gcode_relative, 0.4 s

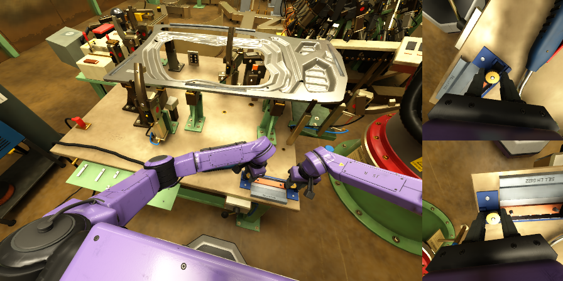R 462 -259 40, 0 0 -100, -12 99 0, 35. L 463 -74 39, 0 0 -100, 87 49 0, 36. Base. Head 14 53. Camera 122 18 706, 58 15 -80, 24 -97 0

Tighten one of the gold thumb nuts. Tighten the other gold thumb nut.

T1 G91 G1 X0.0 Y0.0 Z0.0 A0.0 B0.0 C0.0 S0.3
T2 G91 G1 X0.0 Y0.0 Z0.0 A0.0 B0.0 C0.0 S0.0
